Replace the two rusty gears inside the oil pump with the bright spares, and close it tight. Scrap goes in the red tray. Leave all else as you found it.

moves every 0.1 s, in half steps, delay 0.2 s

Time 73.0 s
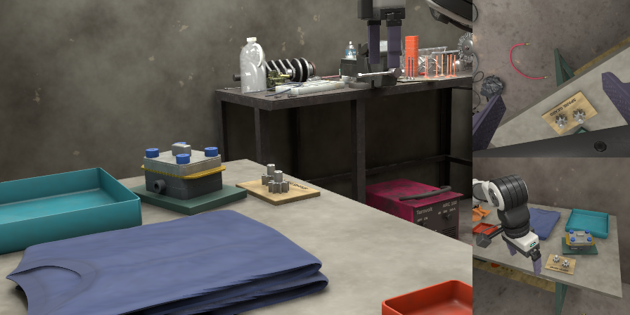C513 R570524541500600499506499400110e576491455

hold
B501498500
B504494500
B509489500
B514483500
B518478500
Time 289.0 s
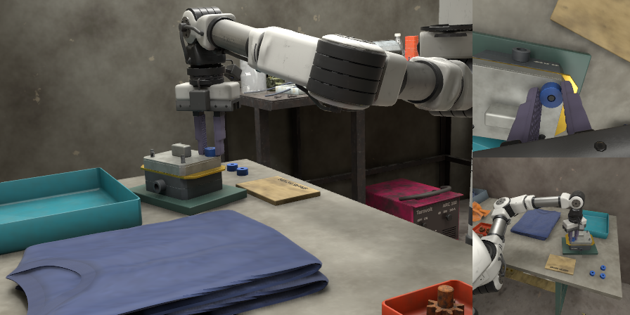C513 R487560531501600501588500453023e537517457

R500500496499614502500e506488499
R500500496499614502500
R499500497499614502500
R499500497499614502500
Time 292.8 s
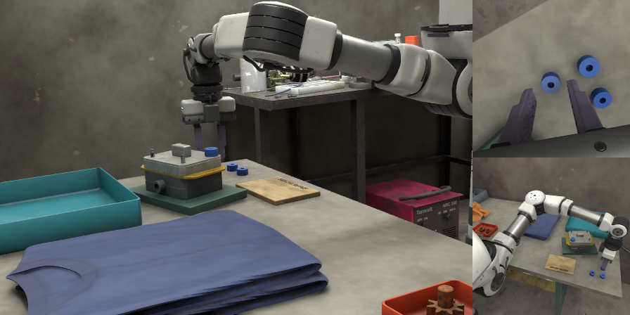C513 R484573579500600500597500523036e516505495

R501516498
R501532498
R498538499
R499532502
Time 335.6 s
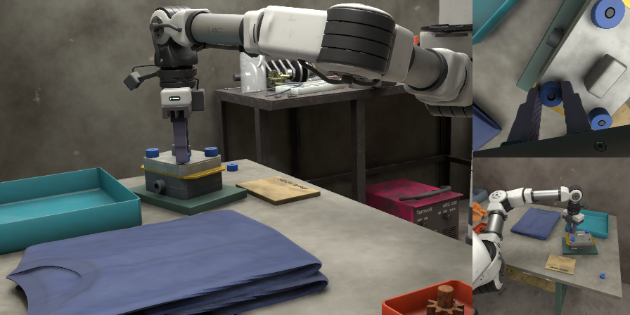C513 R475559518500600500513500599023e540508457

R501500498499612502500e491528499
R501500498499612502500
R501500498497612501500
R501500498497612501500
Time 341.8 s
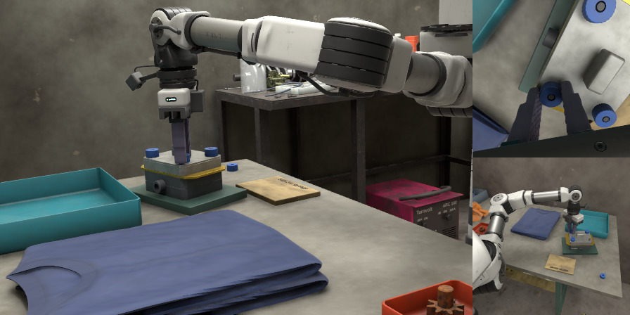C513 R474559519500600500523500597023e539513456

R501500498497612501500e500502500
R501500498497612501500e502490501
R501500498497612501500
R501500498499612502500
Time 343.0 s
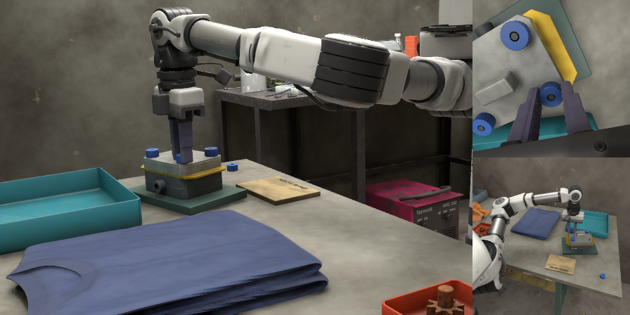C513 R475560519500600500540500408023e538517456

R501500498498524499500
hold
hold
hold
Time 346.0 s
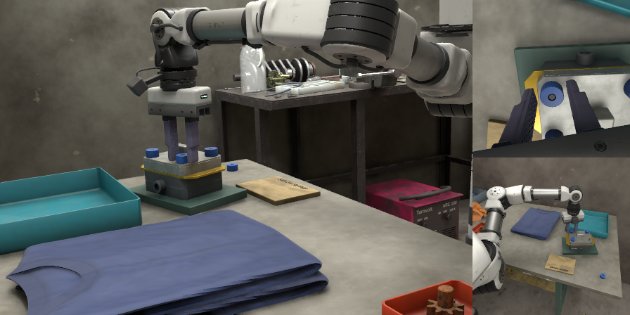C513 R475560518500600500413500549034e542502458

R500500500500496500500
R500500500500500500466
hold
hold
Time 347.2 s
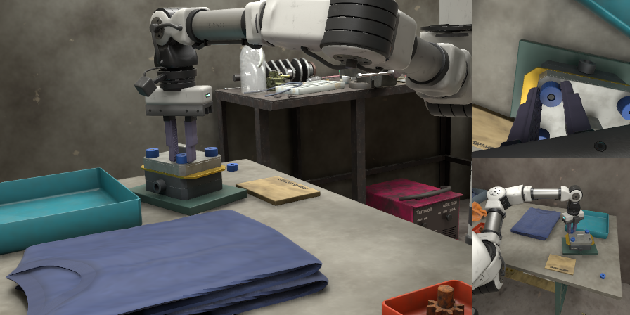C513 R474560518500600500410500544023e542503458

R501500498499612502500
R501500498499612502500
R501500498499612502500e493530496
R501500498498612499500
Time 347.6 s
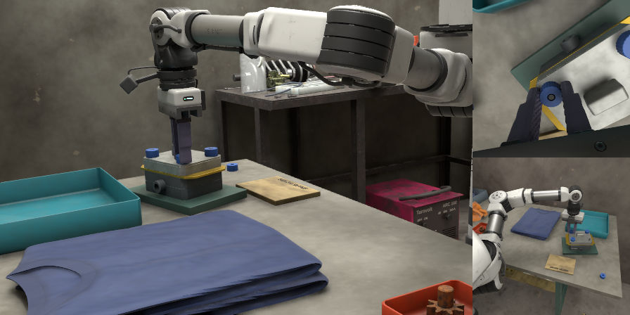C513 R474560518500600500472500596023e540509457

R501500498498612499500
R501500498499612502500
R501500498499612502500
R501500498497612501500
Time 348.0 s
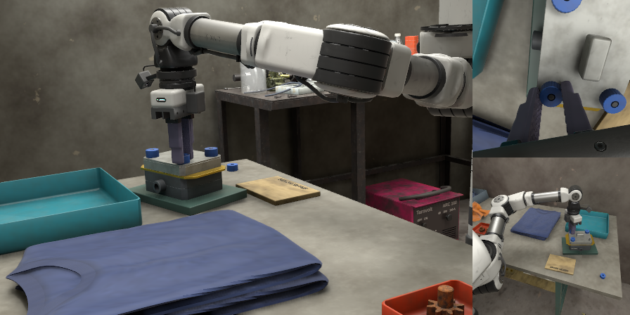C513 R474560519500600500552500586023e539514456

R501500498497612501500e502490501
R501500498497612501500
R501500498499612502500
R501500498499612502500
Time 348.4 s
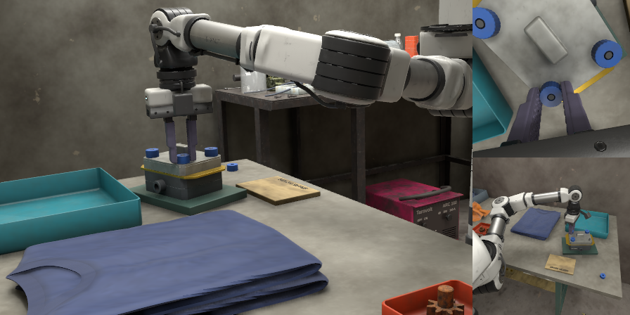C513 R475560519500600500598500519023e538516456

R501500498499612502500e502490501
R501500498499612502500e504482500
R501500498499612502500
R501500498499612502500
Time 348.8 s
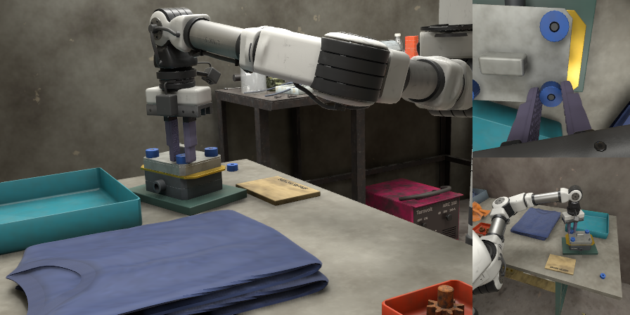C513 R475560519500600501580500440023e538517456

R501500498499614502500e500500500
R501500498499614502500e506484499
R501500498499612502500
R501500498499604502500
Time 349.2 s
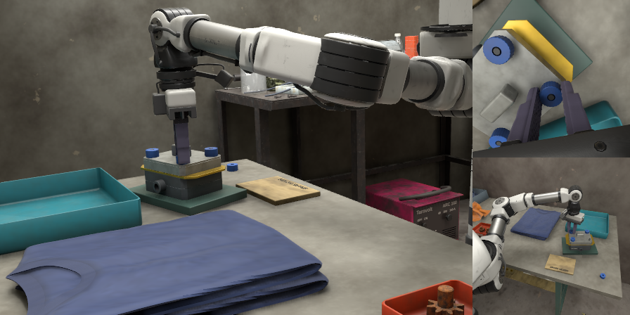C513 R475560519500600500509500400023e538517456

R501500498499568502500
hold
R498500499
hold
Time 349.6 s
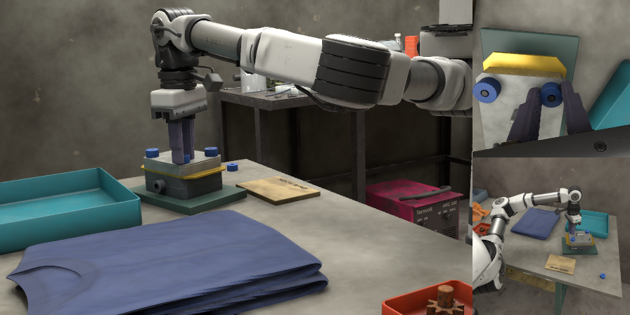C513 R475560518500600500452500412024e538517456

R498500499500502500510
hold
hold
hold
hold
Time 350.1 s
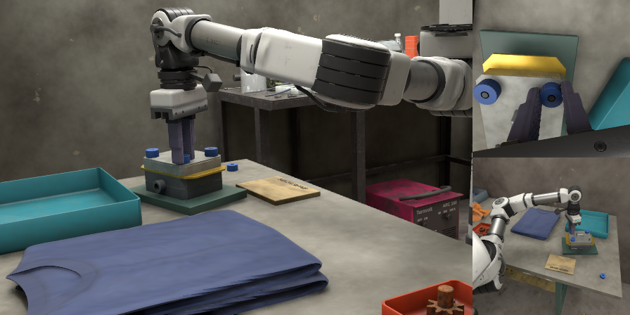C513 R475560518500600500451500413024e538518456

hold
R500498500
R500480500
R503460507500494500500
R511452538500468500503
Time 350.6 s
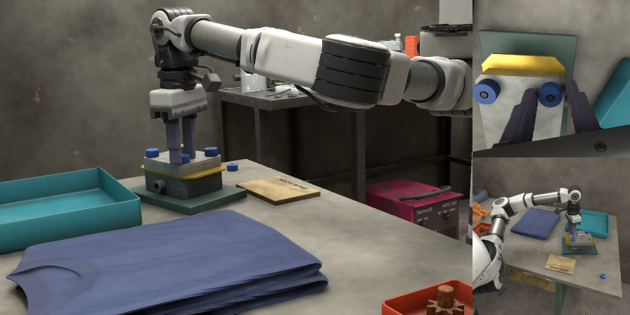C513 R475559518500600500451500413034e538517456

R522456571501440498500
R528474591501426498500
R530490602501424498500
R532498606501422498500
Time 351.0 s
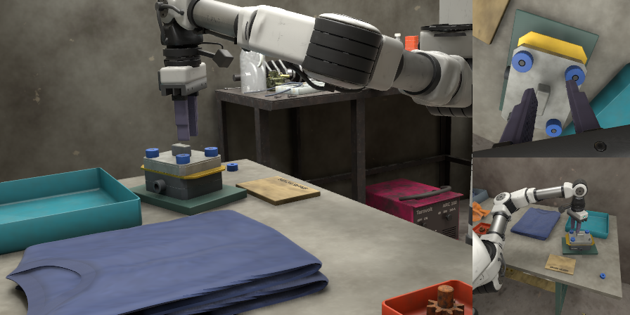C513 R478550528500600500479500402035e536511460

R534500607501422498500
R531500607500422500500
R531500605500422500500
R532500606503422499500e463490569
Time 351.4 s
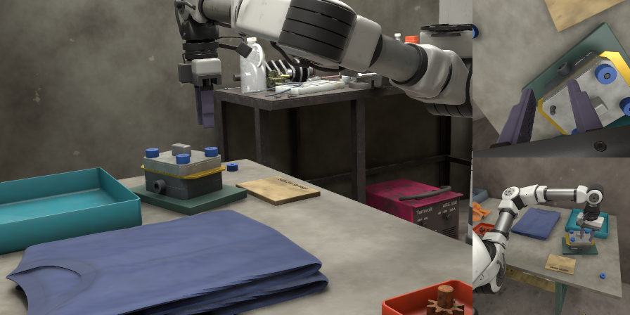C513 R485549551500600500535500406037e529503471

R532504606503422499500e464496572
R529524599503422499500e462512571
R525544587500420500500e465524563
R517574558501422498500
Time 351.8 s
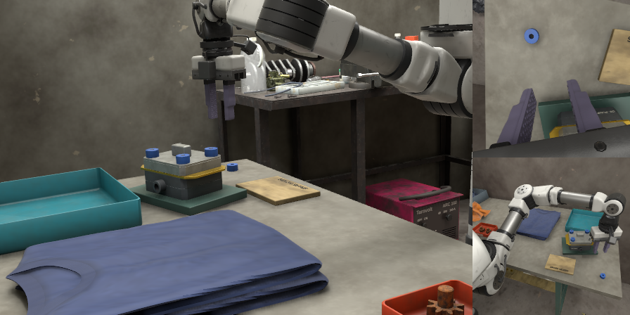C513 R492550574500600500581500441037e522499486

R510590532503426499500
R504584512502438501500
R501564503500454500500
R500536500500474500500
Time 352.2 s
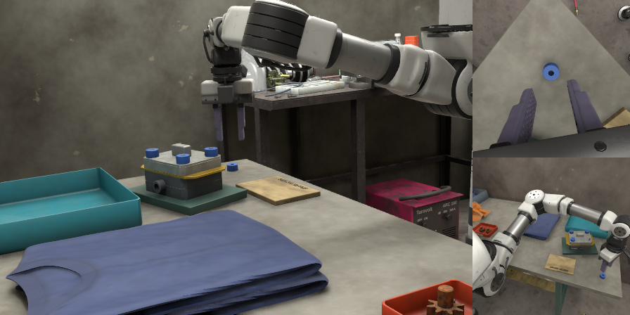C513 R495566585500600500600500493037e516504496

hold
hold
hold
R498516499
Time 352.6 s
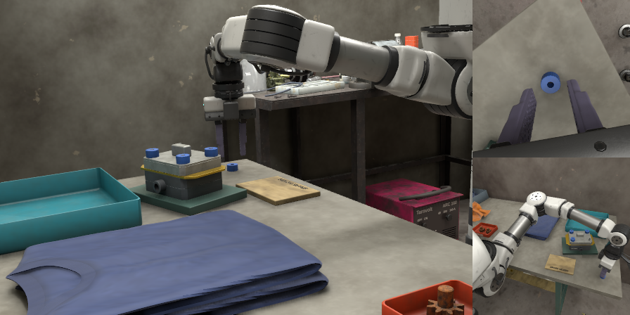C513 R495573585500600500600500509037e515506497

R498532499
R498538499
R500534500
R500520500
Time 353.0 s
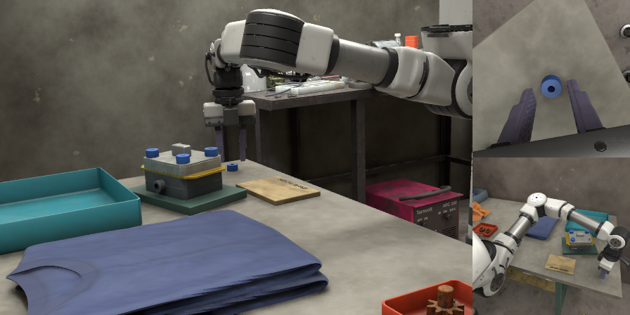C513 R495577585500600500600500509037e515508497

R501508498
hold
R500500500500500500463
hold
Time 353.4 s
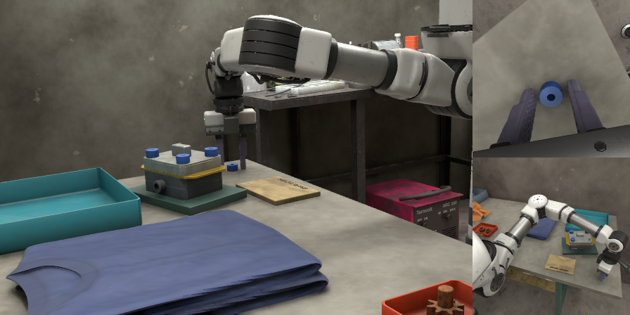C513 R495581584500600500600500509037e514510497

hold
hold
hold
hold
hold
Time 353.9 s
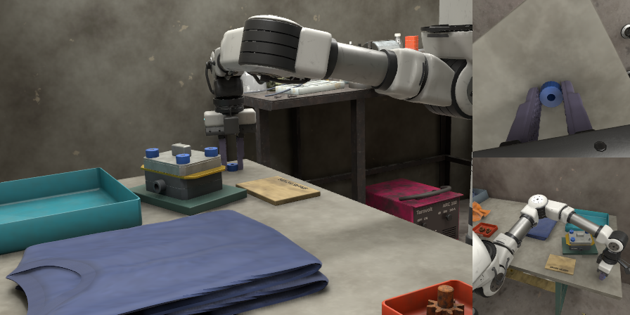C513 R495581584500600500600500509024e514510497

hold
R500484500
R500468500500492500500
R500452500500462500500
R500442500500430500500
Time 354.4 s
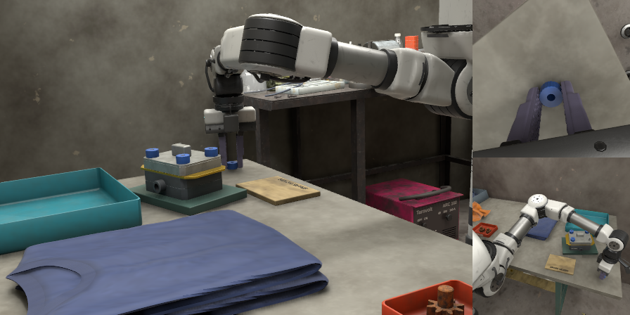C513 R495579584500600500600500509024e514509497

R500436500501412498500e507480497
R501436498501408498500e505490496
R498438496500408500500e503494495
R495436492500408500500e507486497
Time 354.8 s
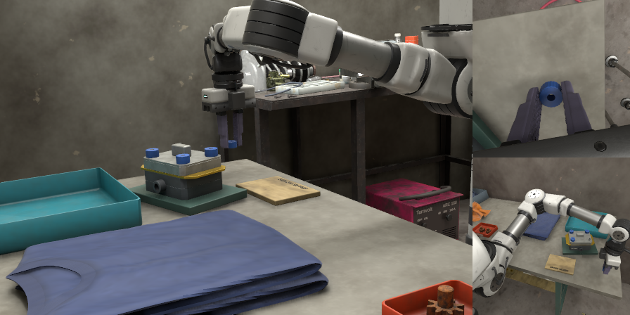C513 R495566585500600500582500558024e516503497

R489442484500408500500e506492490
R482448472500408500500e512484484
R475460461501410498500e515484476
R471472453501410498500e511500471
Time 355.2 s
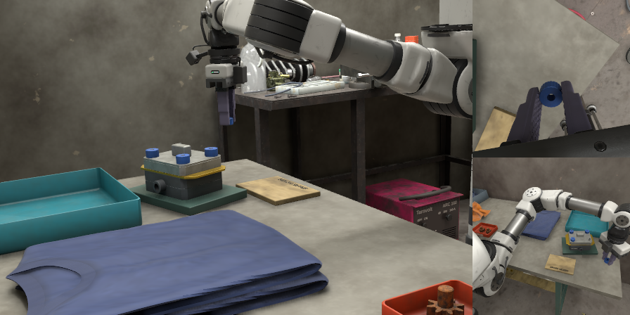C513 R493553582500600500527500596024e518501495

R467486448500408500500e513500468
R465496447498408499500
R466498445500408500500e517492470
R466500445500410500500e510510469
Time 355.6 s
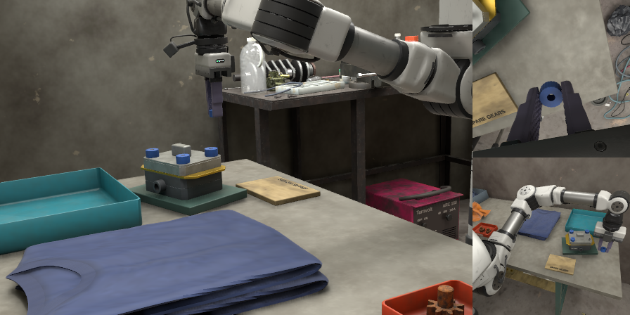C513 R487548572500600500460500592024e521500489

R464500444500410500500e512506470
R465500447500408500500
R468500446500408500500
R466500445500410500500
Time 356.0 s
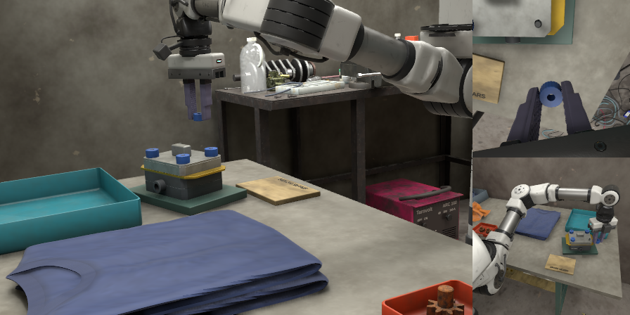C513 R479548560500600500411500546024e524500483

R467500448500416500500
R472500458500428500500
R483500475500456500500
hold
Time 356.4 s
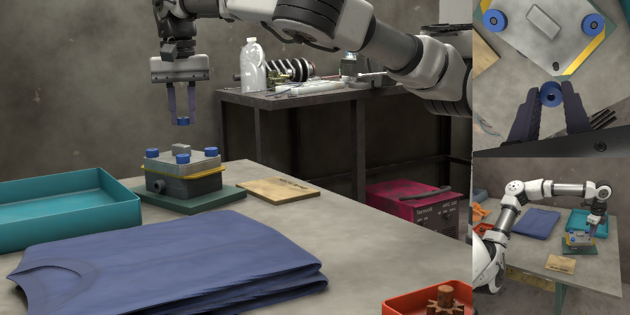C513 R472548549500600500401500483024e528495479

R500500500500498500500
hold
R500502500
R500518500
R500536500
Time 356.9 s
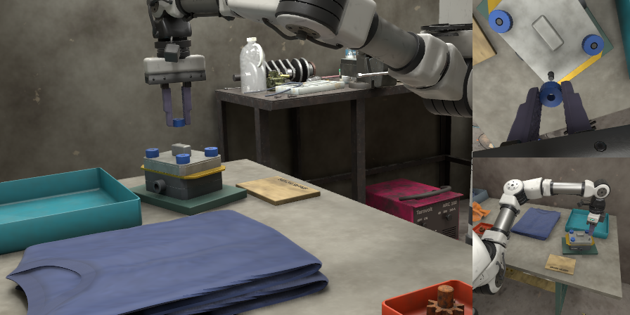C513 R471548547500600500405500470024e529494478

R500538500
R502530501
R502522501
R500518500
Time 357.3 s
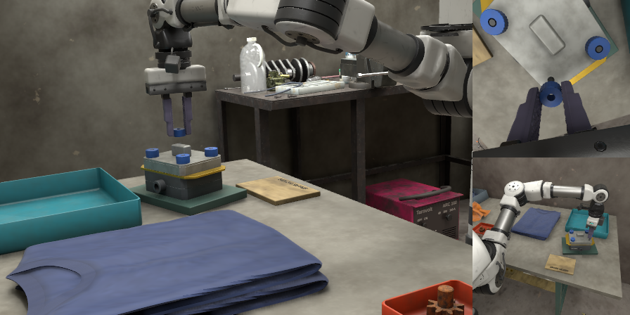C513 R471554547500600500404500470024e528496477

R498518499
R500518500500508500500
R500512500500544500500e494524494
R501504498500584500500
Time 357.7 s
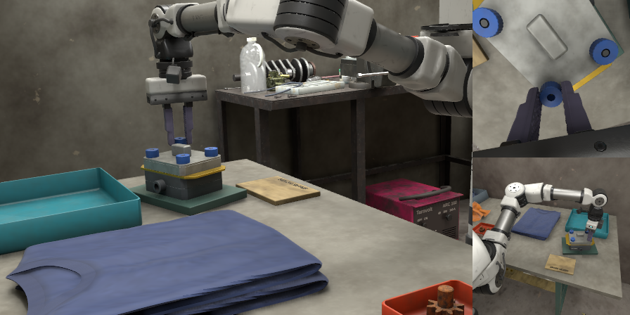C513 R471558547500600500404500470024e528498477

R501504498500606500500
R501504498499610502500
R501504498499610502500
R501504498499610502500
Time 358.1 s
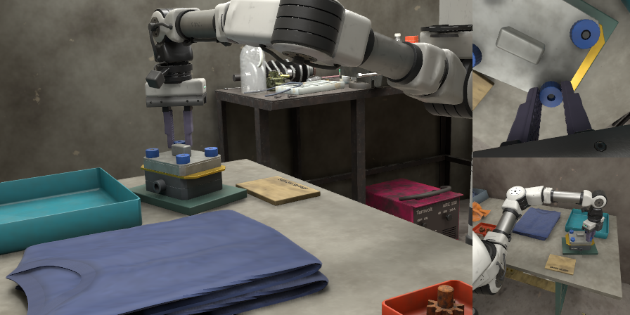C513 R471559547500600500402500522024e526503476

R501504498499610502500
R501504498500610500500
R501504498500612500500
R501504498499612502500
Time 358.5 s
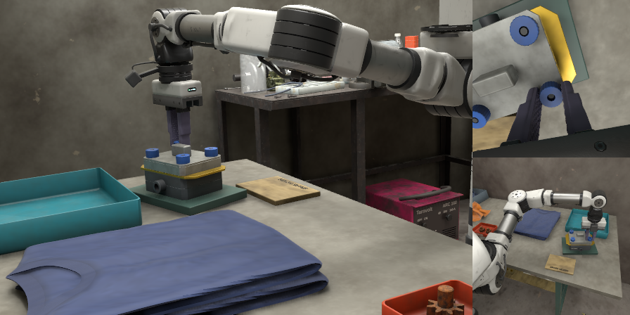C513 R471559547500600500448500585024e525508475

R501504498499610502500e492530497
R501504498500610500500
R501504498498610499500
R501504498497610501500
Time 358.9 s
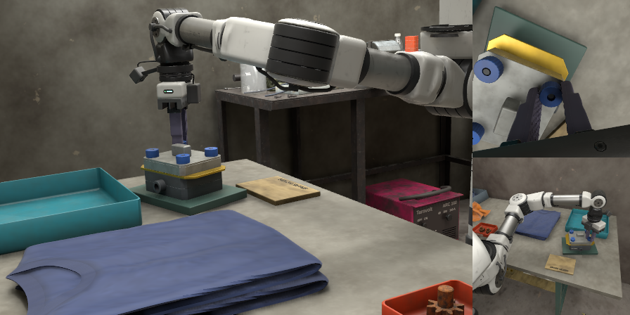C513 R471559547500600500527500596024e524513474

R501504498499610502500
R499504497500610500500
R501504498498610499500e500502500
R501504498497610501500e502490501
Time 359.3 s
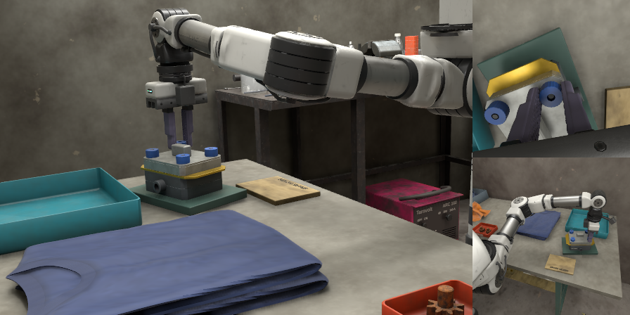C513 R471559547500600500588500547024e523516474

R501504498499612502500
R501504498499612502500
R501502498499610502500
R501502498499610502500e504492498
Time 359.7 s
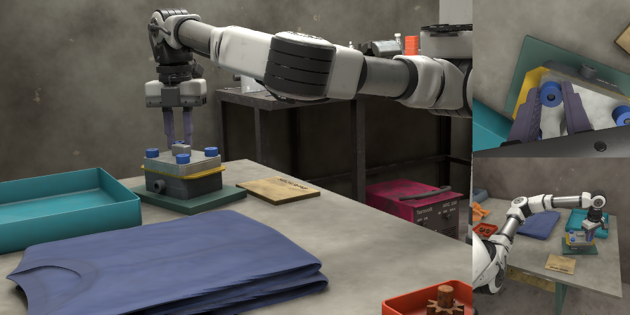C513 R471559547500600501595500469024e523517474

R501502498499610502500e507480497
R501502498499610502500
R501502498499610502500
R501502498499610502500
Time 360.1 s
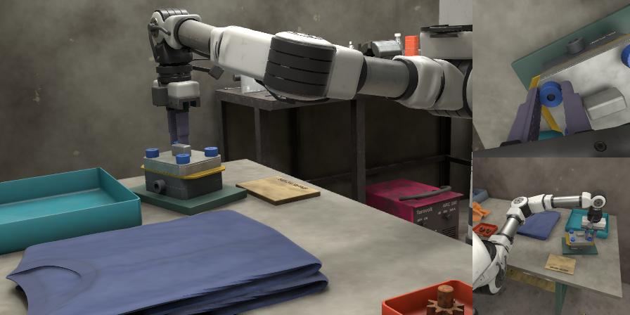C513 R471559547500600500543500410024e523516474

R501504498499610502500
R501504498497604501500
R501502498498566499500
R501502498498526499500
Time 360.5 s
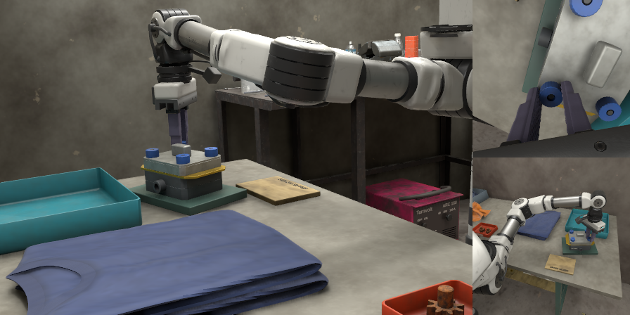C513 R471559547500600501464500407024e523518474

hold
hold
R501502498500500500510
hold
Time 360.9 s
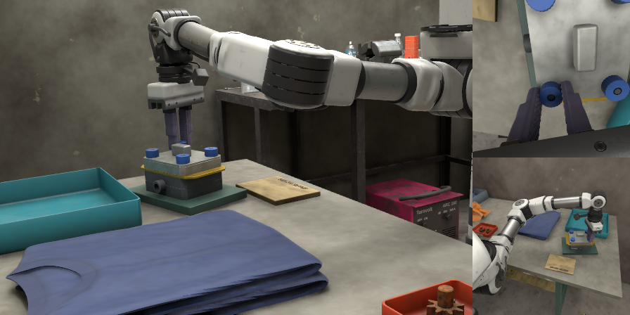C513 R471559547500600500438500421024e522519475

hold
hold
R500500500500492500500
R500500500500454500500
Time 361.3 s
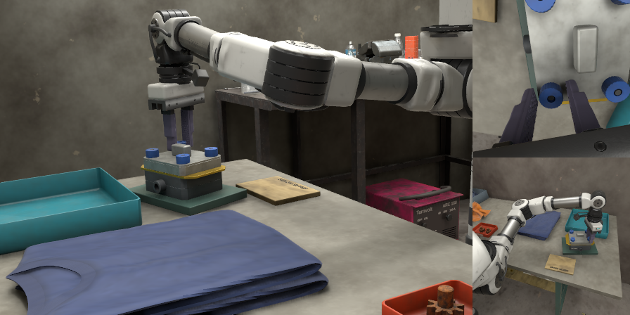C513 R471560547500600500438500421034e522519474

R500500500500412500500
R500500500501392498500
R500500500501388498500
R500500500501388498500
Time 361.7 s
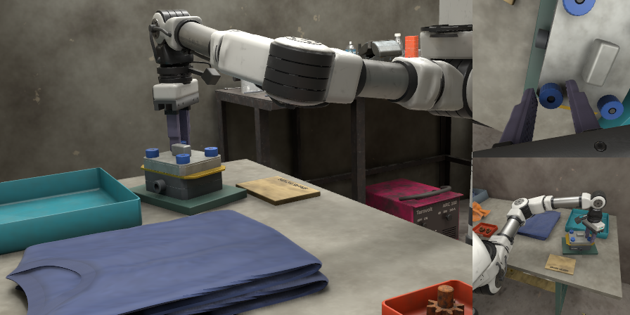C513 R471560547500600500477500403034e523518474

R500498500500388500500
R500498500500388500500
R500500500501388498500
R500500500501388498500
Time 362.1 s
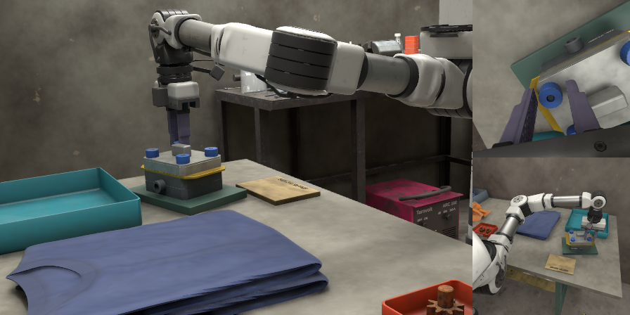C513 R471560547500600500557500418034e523514474

R500500500500388500500
R500500500500388500500
R500500500502388501500
R500498500502388501500
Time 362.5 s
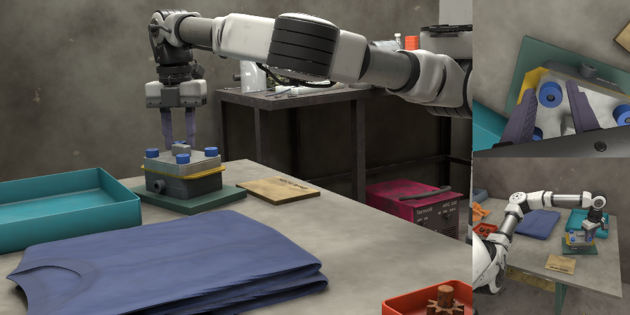C513 R471560547500600499599500487034e525510475

R500500500501388498500
R500500500501388498500e505480503
R500500500500388500500
R502500501500388500500e502494501
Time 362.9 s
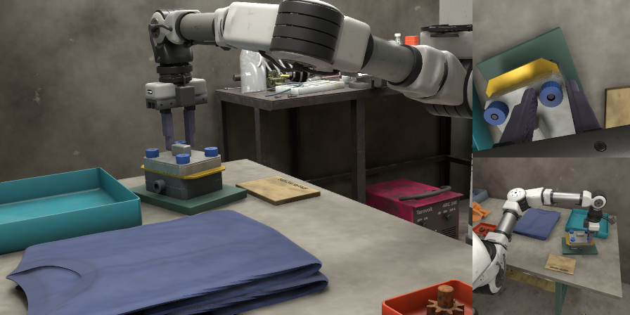C513 R471560547500600500576500565034e526505475

R500498500500388500500e498506499
R500500500501388498500
R500500500500388500500e503494499
R500500500500388500500e499506497
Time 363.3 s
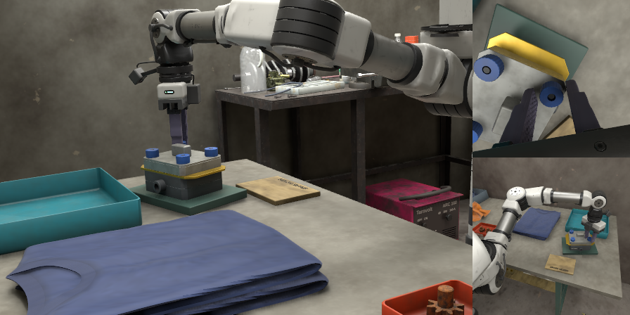C513 R471559547500600500504500600034e526503475

R500500500502396501500
R500500500500434500500
R500498500500474500500
hold
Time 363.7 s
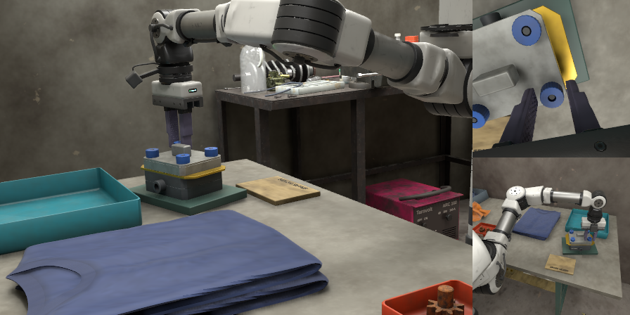C513 R471559547500600500433500574034e527502475

R500500500500500500466
hold
hold
hold
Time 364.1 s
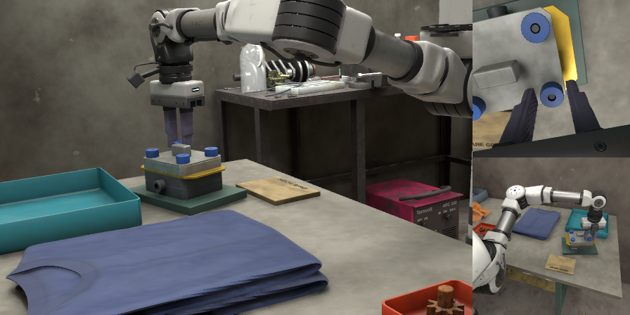C513 R471559547500600500429500571034e527501476

hold
hold
R501500498500508500500
R501500498500548500500
R501500498500588500500
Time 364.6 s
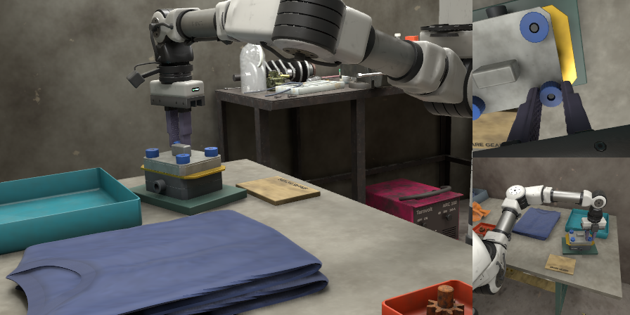C513 R471559547500600500429500571023e527501476

R501500498500608500500
R501500498499612502500
R501500498499614502500
R500500500499612502500
